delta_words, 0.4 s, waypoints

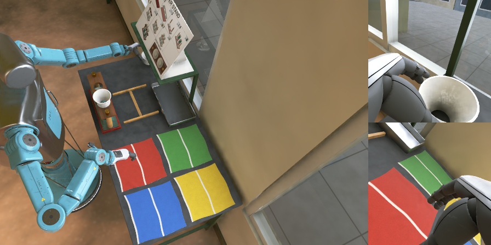R -164 1326 532, 0 100 0, 89 0 46, 87, tips 15 -4 124, 21 97 126, 4 97 125. L -109 1438 1332, 76 64 -10, -13 0 -99, 96, tips 15 13 123, 21 -105 124, 4 -106 125. Base. Camera 1500, 9 86 50, 99 -10 0

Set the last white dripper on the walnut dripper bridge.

R right 0 open 1t500500500i500501500m500500500 L right 15 down 13 near 2t500500500i500499500m500500500 B500500500
